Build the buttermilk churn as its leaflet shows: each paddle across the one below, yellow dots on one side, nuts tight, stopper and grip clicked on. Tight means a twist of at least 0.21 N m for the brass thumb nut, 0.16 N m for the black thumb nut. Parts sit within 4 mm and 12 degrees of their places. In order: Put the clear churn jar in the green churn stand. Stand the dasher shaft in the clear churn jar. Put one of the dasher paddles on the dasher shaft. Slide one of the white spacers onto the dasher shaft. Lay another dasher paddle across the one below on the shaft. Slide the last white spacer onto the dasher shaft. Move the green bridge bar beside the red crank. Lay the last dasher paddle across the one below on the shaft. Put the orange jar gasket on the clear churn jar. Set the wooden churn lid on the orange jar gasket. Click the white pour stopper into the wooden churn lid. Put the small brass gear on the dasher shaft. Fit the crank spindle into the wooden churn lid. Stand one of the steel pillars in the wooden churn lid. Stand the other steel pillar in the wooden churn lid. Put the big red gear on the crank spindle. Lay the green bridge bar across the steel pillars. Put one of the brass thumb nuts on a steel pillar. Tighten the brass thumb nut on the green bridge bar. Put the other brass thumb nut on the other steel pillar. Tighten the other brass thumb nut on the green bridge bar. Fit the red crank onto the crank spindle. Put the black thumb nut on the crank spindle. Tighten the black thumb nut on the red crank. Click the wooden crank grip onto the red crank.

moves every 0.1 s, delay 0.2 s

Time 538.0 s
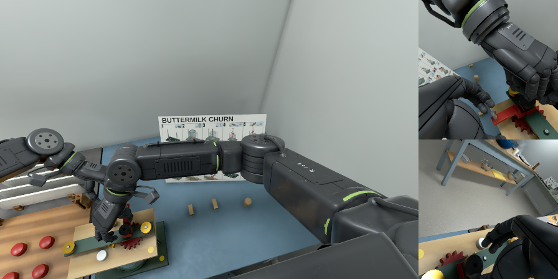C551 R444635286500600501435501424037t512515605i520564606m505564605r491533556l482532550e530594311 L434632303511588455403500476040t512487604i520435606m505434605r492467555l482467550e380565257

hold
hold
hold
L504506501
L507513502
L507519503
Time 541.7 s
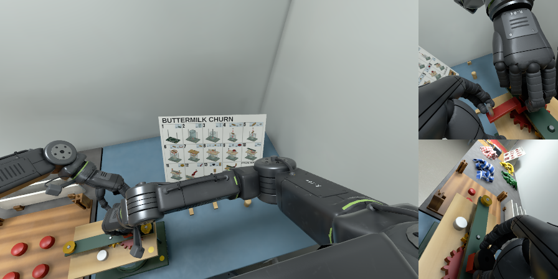C551 R444643286501600501401501486029t511519604i521560606m505561605r492533554l481533549e539600309 L435642302511588454403500476039t512487604i520435606m505435605r492467555l482467550e382570259

R499497499498452502500i499494500
hold
Rt501500500i500498499m500496500
R502498500500502500500t501509498i500495498m500497499r500500499
R502499500500523500500t501518495i499491497m500494497r500500497l500500498
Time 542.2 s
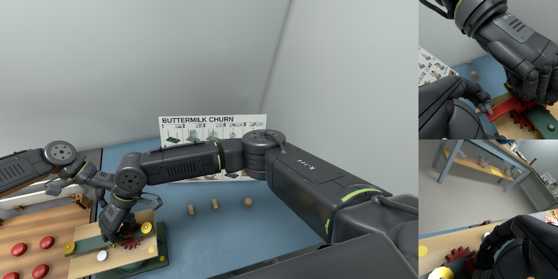C551 R445642286500600500434500425026t512520605i520558606m505559605r492534555l482533550e532592312 L435642302511588454403500476040t512487604i520435606m505434605r492467555l482467550e383570259

R502499499500545499500t502524492i498488497m500492496l501500498e523511499
R502499498500562500500t502522493
R502499498500569501500m500491497r500500498l501500498
R501498498501571502500t505519494r500500498
R500498499501568502500t504514496i499492498m500494498
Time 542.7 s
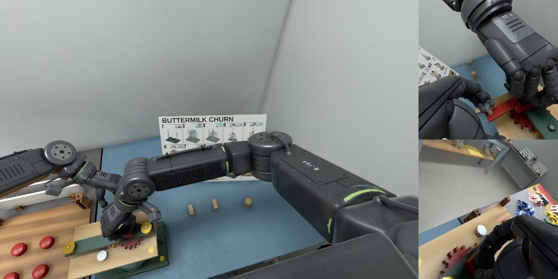C552 R445642286501600500411501455022t510523604i520557605m505558604r492534553l483533548e537595312 L435642302511588454403500476040t512487604i520435606m505434606r492467555l482467550e383570259

R500498499501549502500t502505499i500497499m500498499r500500501l500500501
R500498499501523501500t500499500i500501500m500501500 Lm500501499
R501499499501486500500t500499500i500501500m500501500
R502500500501456500500t500498500i499502500m500501500
R502500500500438500500t500498500i500503500m500502500
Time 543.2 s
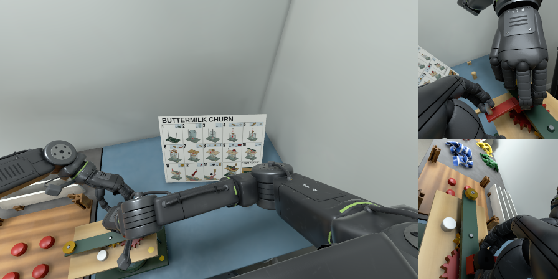C551 R444642286500600500406500533025t509521604i520558605m506559605r492534552l482533548e539607302 L435642302511588454403500476040t512487604i520435606m505434605r492467555l482467550e383570259

R502499501499431500500t500496500i500504500m500504500
R501498501499430500500t500497500m500503500 Lm500500501
R500497501498433501500t503503501i500496500m500498501r500500503l500500502
R499496499498452502500t503505501m500496501
Rt503505500i500494500
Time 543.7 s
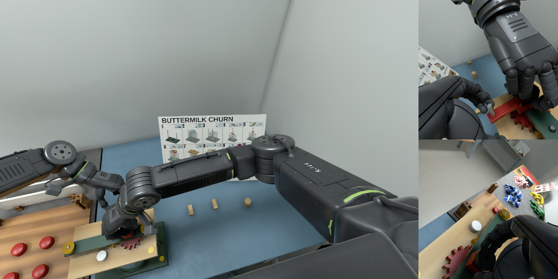C552 R445643286502600501414502448032t510518604i520562605m506563605r492534553l482533548e534591313 L435642302511588454403500476040t512487604i520435606m505435605r492467555l482467550e382570259

Rt501502500i500498500m500497500
R502498499500503500500t501509498i499496499m499497499r500500499
R502499500500523500500t501515496i499493498m499495498r500500497l500500498
R502500500500545500500t501517495i499492497m499494497e523510501
R502500499500562500500t501514496i499493498m500495498l501500498
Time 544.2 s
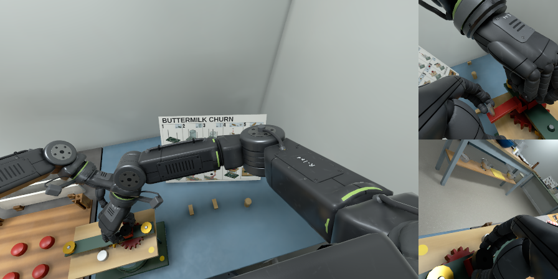C551 R444642286500600500433500426024t512521605i520558606m505558605r492534555l482533550e532590314 L435642302511588454403500476040t512487604i520435606m505435606r492467555l482467550e382570259

R502499498500569501500i499492498m500493498r500500498l501501498
R501498498500571501500t503515496i499491498r500500498
R500498498501568502500m500492498r500500498l500500498 Lm500500499
R500497499501550502500r500500498l500500498
Rt503514496i498492498r500500498
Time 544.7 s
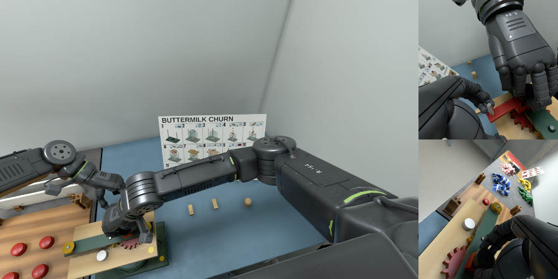C551 R445642286501600499400501504022t511523604i521557605m505558605r492534551l483534546e539602307 L435642302511588454403500476040t512487604i520435606m505434606r492467555l482467550e382570259

Rt503513497m500493498r500500498l500500498
Rt503510498i498494499m500495499r500501498l500501498
Rt503508498i499495499m500496498
hold
Rt503507499i499495499m500497499 Lm500501501
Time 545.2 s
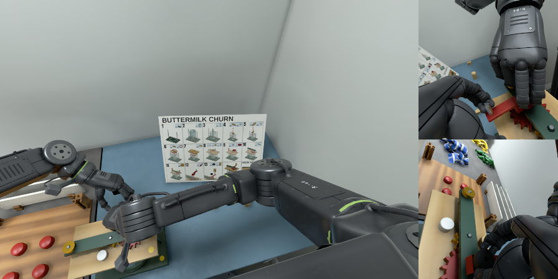C551 R444641286500600500407500537023t511522604i520558605m505558605r492534548l482534544e538606303 L435642302511588454403500476040t512487604i520435606m505434605r492467555l482467550e382570259

Rt501504500i499498500m500498500
R501500499t499500500i499500500m500500501
R501500499500485500500t500499500i500501500m500501500
R501500499500463500500t500499500i500502500m500502500
R502500499500442500500t501498500i500502500m500502500
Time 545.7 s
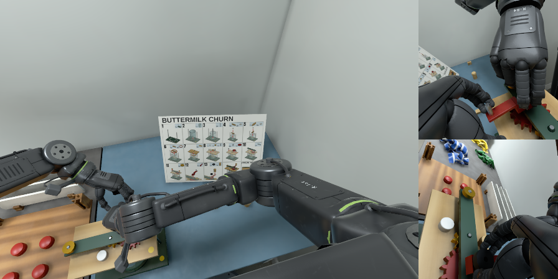C551 R444642286500600500407500536025t511521605i520558606m505559606r492535548l482534543e538606303 L435642302511588454403500476040t512487604i520435606m505434606r492467555l482467550e382570259

R502499500499432500500t500497500i500504500m500503500
R501498502499430500500t501495500m500503500r500499503l500499502
R500497502499430501500t501499500i500500499m500500499r500500506l500499504
R499496501498444502500t502505500i500493500m500494500r500499507l500499507 Lm500500499
R499496501498466502500i500494500m500494500
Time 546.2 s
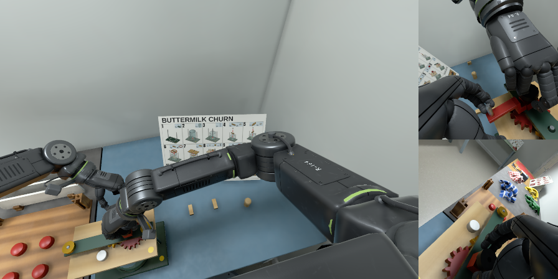C552 R445642286502600501411502455033t511517605i520563606m505563606r492534549l482534544e534589315 L435642302511588454403500476040t512487604i520435606m505435606r492467555l482467550e382570259

R499497501i500495500m500495500 Lm500499499
R501499501499498500500t500506499i500498499m500498499 Lm500499500
R502499500500515500500t500513496i499495498m500496498r499501498l500500498
R502499500500537499500t500516495i499494498m500495497r500500497
R502499499501556499500t501513497m500495498l501500498e525511500
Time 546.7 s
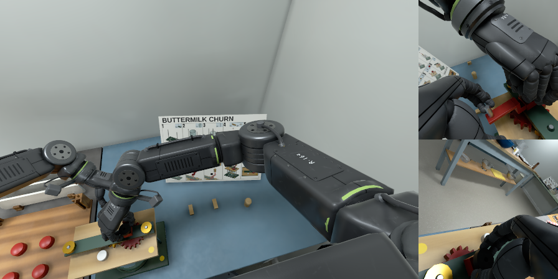C551 R444642286500600500435499424025t513520605i520558606m505558606r492533555l482533550e530587315 L435642302511588454403500476040t512487604i520435606m505434605r492467555l482467550e383570259

R502499498500566500500t502513496i499492498m500492497r500500498l501500498
R501498497500570502500t503515496i499491498m500491497r500500498
R500498498501571503500i499492498
R500498499501558503500t501507498i499497499m500496499
R500498500501535502500t501500500i500501500m500501500r500500501l500500501 Lm500501501
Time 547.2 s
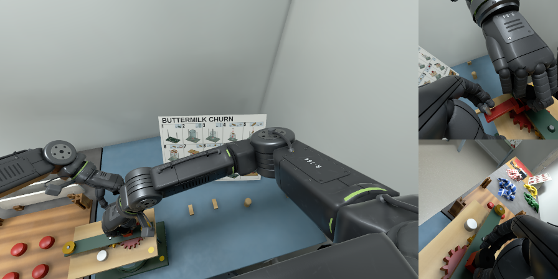C551 R444642286502600499401502485022t511523604i520557605m506559605r492534552l483533547e538594313 L435642302511588454403500476040t512487604i520435606m505434605r492467555l482467550e382570259

R500498500501501501500t500499500i500502500
R501499500501467499500t501499500i500502500m500502500
R502500500501444499500t500498500i500503500m500502500
R502500500500432499500t500497500i500503500m500504500
R502499501499429500500t500496500i500503500m500504500
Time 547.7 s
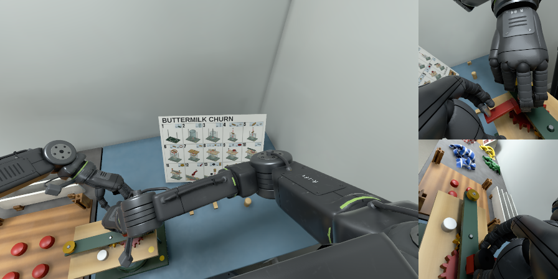C551 R444642287500600500401500514027t511521604i520559605m506561605r492533552l482533548e538598310 L435642303511588454403500476040t512487604i520435606m505434606r492467555l482467550e383570259

R500497501498429501500t501500500i499500500m499501500r500500502l500500502 Lm500500499
R499496500498444502500t501504500i500495500m499495500r500500503
R499496498498466502500t501505500i500496500m500495500
Ri500496500m500495500
R502498499499497500500t501500500i499500500m500499500
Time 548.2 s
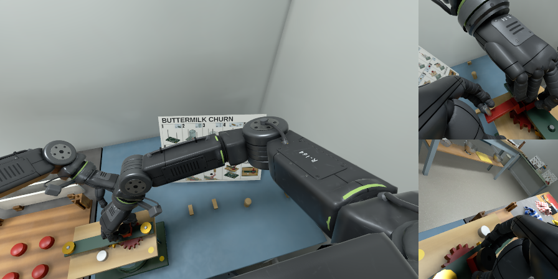C551 R444642287501600501430501429028t512520604i520559605m505562605r492533555l482533549e530586316 L435642302511588454403500476040t512487604i520435606m505434605r492467555l482467550e383570259

R502499500500515500500t501512497i499495499m500495498r500501499l500500499
R502500500500537500500t502521493i499490497m500491496r500500497l500500498
R502500499500557500500t502524492i499488497m500489496
R502499497500566501500t503524491i499487496m499488496l501500498
R501498497500570502500t503522492r500500498l501500498
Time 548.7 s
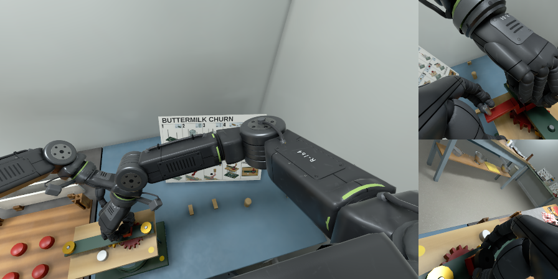C551 R444642287501600500424501435023t512523604i520558605m505559605r492534554l482533549e532585316 L435642302511588454403500476040t512487604i520435606m505434605r492467555l482467550e383570259

R500498498500571502500t504520494i498489497m499490497 Lm500500501
R499497499500558502500t502509498i499495499m500495499r500500499
R500498500501535502500t501500500i500501500m501500500r500500501l500500501
R500499500501500501500t500499500i500501500m501501500
R501499500501467500500t500499500i500502500m500502500
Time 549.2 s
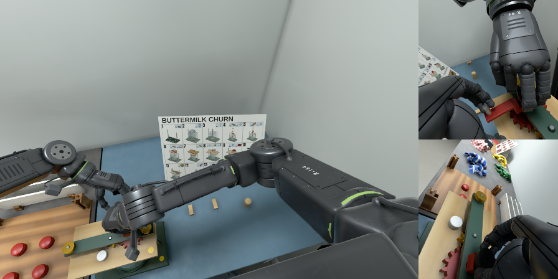C551 R444642286500600499404500529023t511523604i520558605m505559605r492533551l483533546e537600308 L435642302511588454403500476040t512487604i520435606m505434606r492467555l482467550e382570259

R502500499500443499500t500499500i500502500m500502500l500500501 Lm500501500
R503500500500432500500t500497500i500503500m500504500
R502498501499430500500i500503500m500504499
R500497502499430501500t501499500i499500500m500500499r500500502l500500502
R498496501498444502500t502504500i500495500m500495500r499500503 Lm500500499
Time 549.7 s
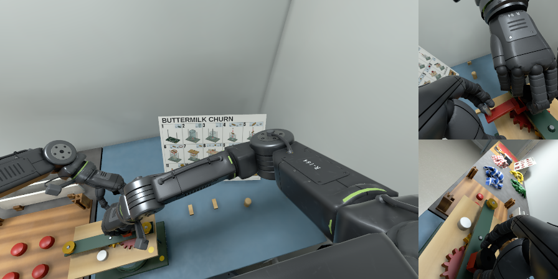C552 R444643286502600500404502474029t511520604i520561605m505563605r492533552l482533548e535587316 L435642302511588454403500476040t512487604i520435606m505435606r492467555l482467550e382570259

R499496498498465502500t502504500i500495500m500496500
R500497498i500501500m500496500
R502498498499497500500t501499500i500502500m500496500
R502499499500514500500t501510498i499494499m500496499r500500499l500500499
R502500499500536500500t502518495i499489498m500492498r500500497l500500498
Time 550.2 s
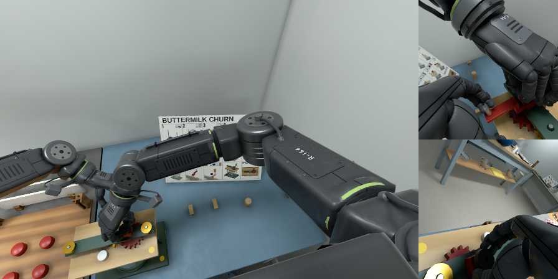C551 R444642287500600500435500424026t512521604i520560605m505560605r491533555l482533550e529583317 L435642302511588454403500476040t512487604i520435606m505434605r492467555l482467550e383570259

R502500499501555500500t502522493i499488497m500492497e525510502
R502500498500565501500i499490497m500490496l501500498 Lm500500501
R501499498500569502500t502520493i498489497m499489496r500500498l501501498
R500499499500571502500t503520493r500500498
R500498500501560502500t502510497i499495499m500494498r500500499l500500499e497538473
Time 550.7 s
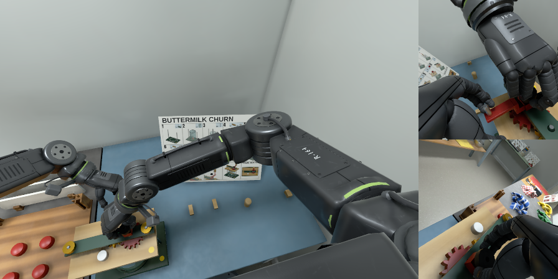C551 R444642286502600500404501474021t512524604i520557605m506559605r491533552l482533548e537589315 L435642302511588454403500476040t512487604i520435606m505434605r492467555l482467550e382570259

R500498500501538502500t501500500i501500500m501500500r500500501l500499501
R500499500501504501500t500499500i501501500m501501500
R501500499501470500500t500499500i500502500m500502500
R502500500501445499500t500499500i500502500m500502500
R503500500500433500500t500498500i500503500m500503500
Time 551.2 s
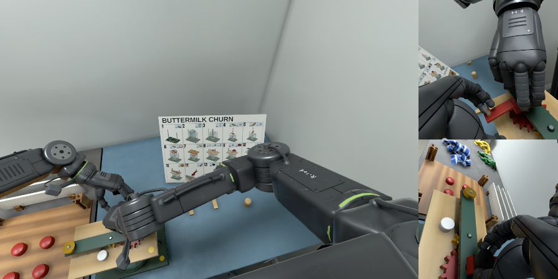C551 R444642287500600499404500529025t512522604i521558605m506560605r492533552l482533547e537597311 L435642303511588454403500476040t512487604i520435606m505434606r492467555l482467550e383570259

R501498502499430500500t500497500i500503500m500503500 Lm501501499
R499497502499432501500
R498496501498442502500t501503500i499495500m499500500r500500503l500500503
R499496499498463502500t501508499i499496499m499496499l500500502
Rt501501500i500499500m500498500l500500502 Lm499499501
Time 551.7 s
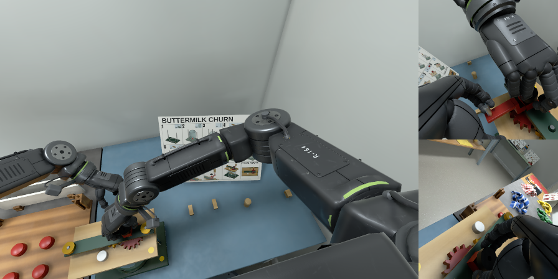C552 R444643287502600501419502441031t512519604i520561605m506564605r492533552l482533548e530581318 L435642302511588454403500476040t512487604i520435606m506435605r492467555l482467550e382570258

Rt500498500i500501500m500495500
R502499499500510500500
R502500499500531500500m500496500
R502500499500551499500t501507499i499497499m500498499e523507504
R502499498500563500500t502520495i499490498m500492497r500501498l501500498
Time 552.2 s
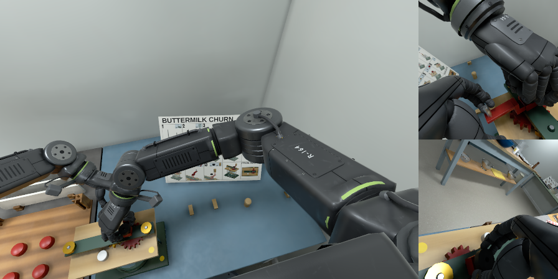C551 R444642287500600500431500428027t512519604i520560605m505559605r492533555l482533550e530581318 L435642302511588454403500476040t512487604i520435606m505434606r492467555l482467550e382570259

R501498498500569501500t503531488i498485495m499487494r500500497
R500497499501571502500m499485494 Lm500501499
R500497500501564503500t504526489i498486496r500500498l501500498e499542473
R499497500501543503500t503524491i499488497m500486495r500500498
R500498500501522502500t503521492i499489497m500487495r500500498l500500498
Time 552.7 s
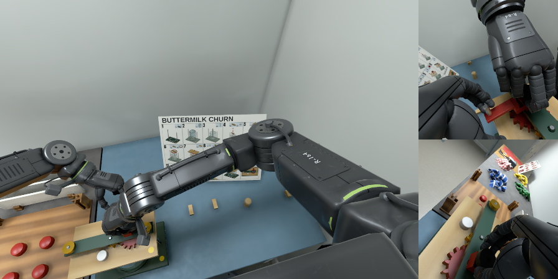C551 R444642286502600499400502500021t512524604i519557604m505559605r492533553l482533548e536590315 L435642302511588454403500476040t512487604i520435606m505434606r492467555l482467550e382570259

Rt502518494i499491498m500490497r500500498l500500498
Rt502515495i499493498m500492497r500500498
Rt502513497i499494499m500493498r500500498l500500498
Rt501510498i499495499m500494498
Rt500504499i500498499m500498499l500500499
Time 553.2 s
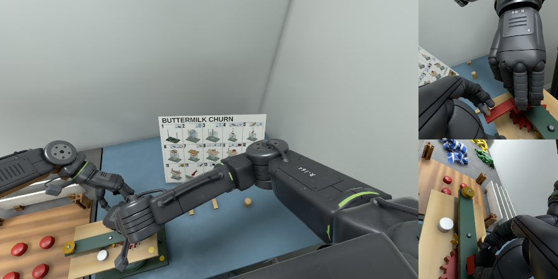C551 R444642287500600499407500537021t512524604i520557605m505559605r492533550l482533545e535597310 L435642302511588454403500476040t512487604i520435606m505434605r492467555l482467550e382570259

R501499500501497500500t500501500i500500499m500501500r500500501l500500501
R501499500501480500500t500500499i500501500
R501500499500458500500t500499500i500502500m500502500
R502500499500440500500t500498500i500503501m500502500
R502500500499433500500t499495500i500505500m500505500
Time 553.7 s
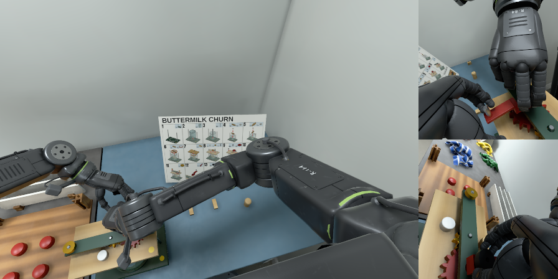C551 R444642286500600500402500519025t513522604i520558605m505560605r492533550l482533545e536594313 L435642303511588454403500476040t512487604i520435606m505434605r492467555l482467550e382570259

R501498502499433500500t499493500r500500502l500500501
R499497503499435501500t500495500l500500503
R498496502498447502500t500505500i500495500m500495500r500501505l500500505
R499496500498467502500t500505500i500496500
R500497500498486501500t500505500i500495500
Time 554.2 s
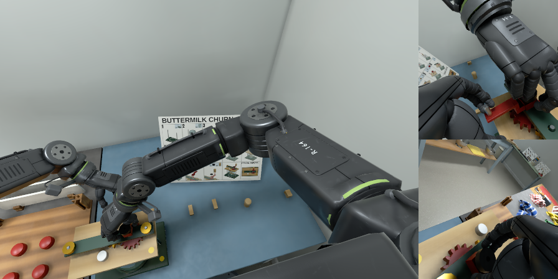C552 R444643287502600501421502438036t512515604i520563605m505565605r492533552l482533547e531579319 L435642302511588454403500476040t512487604i520435606m505434605r492467555l482467550e382570259

Rt500501500i500498500m500497500
R502500501500512500500t501509498i500495499m500496498l501500499
R502500500501533500500t502521493i499490497m500491496r500500498l501500498e515498506
R502500499501553500500t503529489i498485496m500487495e526515501
R502500498500564500500t503525491i498486496m500489496r500500497l500500498
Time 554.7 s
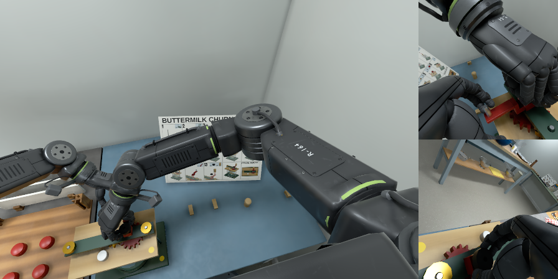C551 R444642287501600500426501433022t512523604i520558605m505557604r492534555l482533550e529579319 L435642302511588454403500476040t512487604i520435606m505434605r492467555l482467550e383570259

R501499498500569501500t504523492i498485496m499488496l500500498
R500499499500572502500t504521493i498487496m499490496r500500498 Lm500500501
R499498500501562503500t503512496i498493498m500494498r500500499e499542474
R499498500501540503500t500502500i499500500m501500500r500500501l500500501
R500499500501508502500t500500499i500501500m501501500
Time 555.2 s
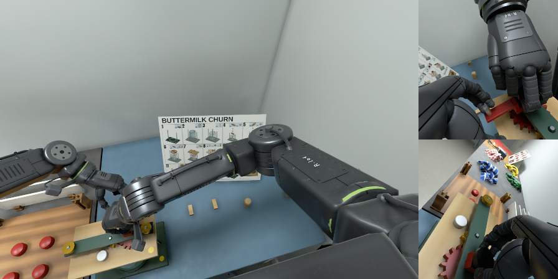C551 R444642287501600499402501520021t511523604i521557605m505556604r492534552l482533547e536595312 L435642302511588454403500476040t512487604i520435606m505434606r492467555l482467550e382570259

R501500499501473500500t500499500i500502500m500502500 Lm501501500
R502501499500448499500i500503500m500502500
R502500500500435499500t500498500i500503500m500503500
R502498501499433500500t500497500i500504500m500505500
R500497502499434501500m500503500
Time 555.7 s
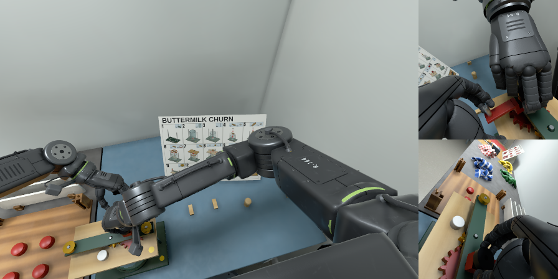C551 R444643287502600500401502488027t511521604i520561605m506560605r492534553l482533548e536587316 L435642302511588454403500476040t512487604i520435606m506435606r492467555l482467550e382570259

R499496501499440502500t502503501i499496500m500497501r500500503l500499502
R499496499498458502500
Ri500495500 Lm499500500
Rt501501500i500499500m500499500 Lm499500499
R502499499500505500500t501510497i500496499m500496498r500500498l500501499
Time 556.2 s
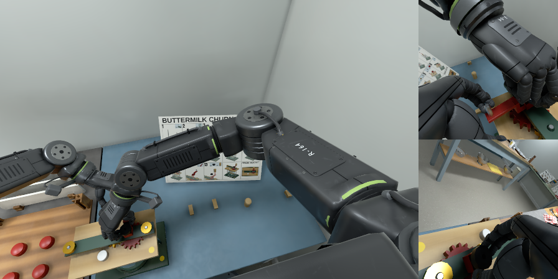C551 R444642287500600500435500424025t512521605i520560606m506558606r492534556l482532550e528580318 L435642302511588454403500476040t512487604i520435606m506435606r492467555l482467550e383570259

R502500499500526500500t501518495i499491498m499493497l501500498
R502500498500548500500t501518494i499490497m499492497r500500497e523510503
R502499498500563500500t502517495i498488497m500492498l501500498e529529495
R501499498500569501500t504515495r500500498l501500498
R500498499500571502500t505514496i498490498m500493498r500500498 Lm500500501
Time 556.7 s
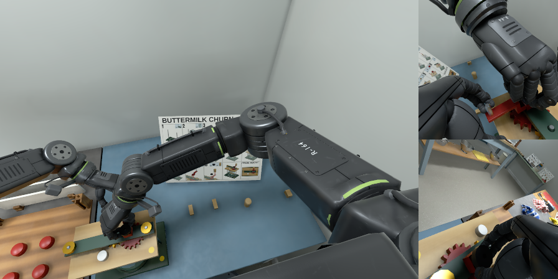C551 R444642287502600500410502457020t510525604i520559605m505556604r492534553l483533548e534582318 L435642302511588454403500476040t512487604i520435606m505434605r492467555l482467550e383570259

R499498500501567503500t504510498i499493499m500496499l500500499e500543473
R499498500501548502500t500503499i500498499m500499499r500500501l500500501
R499498500501520502500t499500500i500501500m500501500 Lm501501500
R500500500501483501500t500499500i500502500m500502500l500500501
R502501499501454500500t501499500i500503500m499502500
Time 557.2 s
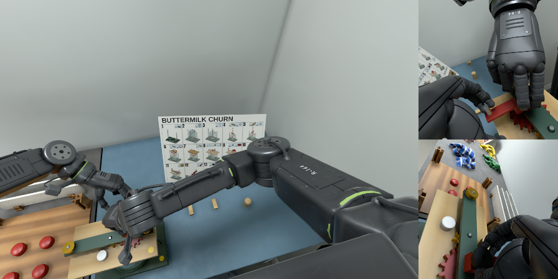C551 R444642287500600499406500534022t509523604i520559605m506556605r492534552l483533547e536597310 L435642302511588454403500476040t512487604i520435606m505433606r492467555l482467550e382570259

R503501499500438500500t501499500i500503500m500503500
R502499500499433500500t501495500i500505500m500505500l500500501 Lm499500500
R500497502499434500500t502494500m500506500r500500502
R499496502499436501500t503502500i500498500m500500501r499500503l500500502
R499496500498452502500i500495500m500496500l500500502
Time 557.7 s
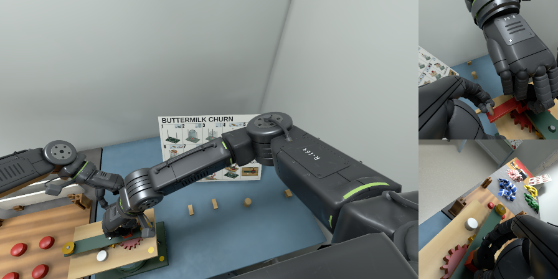C552 R444643287502600501410502457032t510518604i520564605m505562605r492534553l482533548e533581318 L435642302511588454403500476040t512487604i520435606m505434606r492467555l482467550e382570258

hold
R501498498i500495500m500495500
R502499499500500500500t500502500i500498500m500499500
R502499499501519500500t501514496i499493498m500494498r500500498l500500499
R502500499501541499500t502525491i498488496m500490495l501500498e520505504
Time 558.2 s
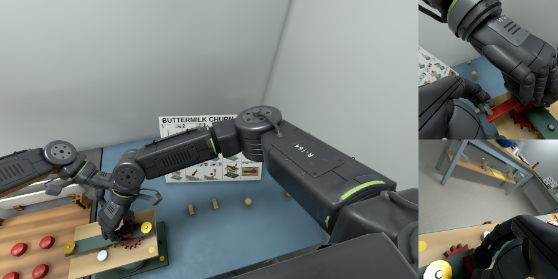C551 R444642287500600499435500424025t513521604i520560606m505557605r491534556l482533550e528580317 L435642302511588454403500476040t512487604i520435606m505434606r492467555l482467550e383570259

R502500498500559500500t502523492r500500497e528524497
R502499497500568501500t503521493i499488497m500491497l501500498
R501498498500571502500t505519494r500500498l501500498 Lm500501499
R499498500501571503500t505516495i499491498m499493498l500500499e504547472
R499498500501554503500t502507498i499496499m500497499
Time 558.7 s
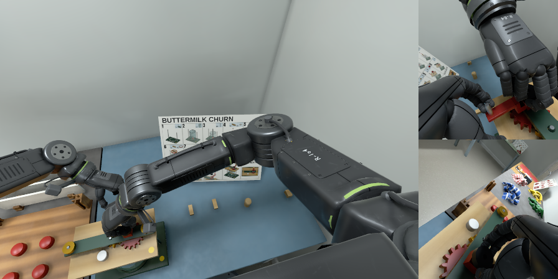C552 R444642287502600500401502489020t510525604i521558605m506556604r491534553l483533547e536589315 L435642302511588454403500476040t512487604i520435606m505434606r492467555l482467550e382570259

R499498500501530502500t500499500i499500500m500500499r500500501l500500501
R500499500501493501500i499501500m500501500 Lm501501500
R501500499501462500500t501498500i499502500m500502499e502469521
R502500500500441500500t501498500i500503500m500502500
R502500500500434500500t501497500i500504500m500504500
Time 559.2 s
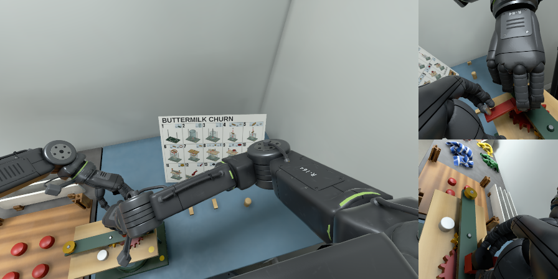C551 R444642287500600500402500519024t509522604i520560605m505557604r492533553l482533548e537595312 L435642303511588454403500476040t512487604i520435606m506435605r492467555l482467550e383570259

R501498501499433500500t500497500i500504500m500504500e480457516
R499497502499433501500t503499501i500501500m500502501r500500502l500500502 Lm499500500
R499496500498446502500t503503501i500496500m500497501
R500496499498467502500
R501497498i500496500m500495500
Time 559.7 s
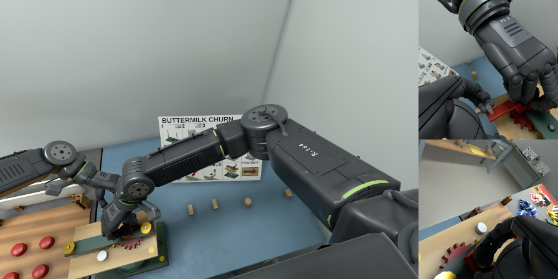C551 R444643288501600501426502432030t512520604i520563605m505561605r492533555l482533549e530580318 L435642302511588454403500476040t512487604i520435606m505435605r492467555l482467550e383570259

R502499499499498500500t500501500i501500500m500499500
R502500499500515500500t501510497i500496499m500496498r500500499
R502500499500537500500t502517495i499492499m500494498r500500497l501500498e517502505
R502500498500556500500t501509498i499495499m500497499e527520499
R502499497500566501500t502509498i499494499m500497499
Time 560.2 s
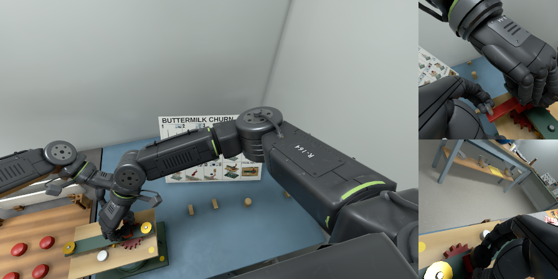C551 R444643287500600500429500430022t512524604i520561605m505556605r492533555l482533550e529581317 L435642302511588454403500476040t512487604i520435606m505435605r492467555l482467550e383570259

R501499498500570501500t503510497i499493498m499496498r500500498l501500498
R500498499501572502500t504511497r500500498 Lm500500501
R499498500501559502500t504513496i499492498m500494498r500500498l500500498e497538474
R499497500501537503500t504515496i499491499r500500498l500500498
Rt505515495i498491498m500493498r500500498
